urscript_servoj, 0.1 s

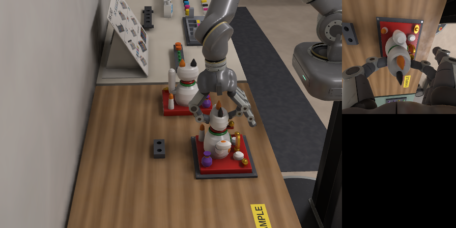R joints 19 39 59 114 -54 65 -138, 457 232 146, -11 1 -99, -99 0 11, 50, tips 0 -38 162, 30 94 176, 0 35 158, -30 95 177. Torso joints 763. Base. Camera 647 1365 904, -3 -84 -54, -100 4 0
servoj([0.3320, 0.6819, 1.0374, 1.9895, -0.9356, 1.1270, -2.4106])
rq_move(171)
set_thumb([0.000, -0.038, 0.162])
set_index([0.030, 0.094, 0.176])
set_middle([0.000, 0.035, 0.158])
set_ring([-0.030, 0.095, 0.177])
set_torso([0.763])
set_base([0.000, 0.000, 0.0000])

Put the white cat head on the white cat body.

servoj([0.3162, 0.7045, 1.0164, 1.9936, -0.9473, 1.1125, -2.3965])
rq_move(196)
set_thumb([0.000, -0.015, 0.155])
set_middle([0.000, 0.001, 0.147])
set_ring([-0.030, 0.094, 0.177])
set_torso([0.761])
set_base([0.000, 0.000, 0.0004])
